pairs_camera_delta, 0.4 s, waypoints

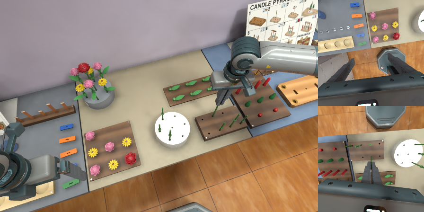R 239 -18 735, 2 48 88, -100 9 -2, 5. L -281 215 516, 3 48 87, 96 -27 12, 128. Base. Camera 793, -2 -48 -88

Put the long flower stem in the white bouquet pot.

R: position x=-9 y=-20 z=-43 rotation rx=+0.1 ry=+0.2 rz=-0.1 grip=-5 | L: position x=+0 y=+0 z=+0 rotation rx=+0.0 ry=+0.1 rz=+0.0 | base forward=+0 left=+0 turn_left=+0.0
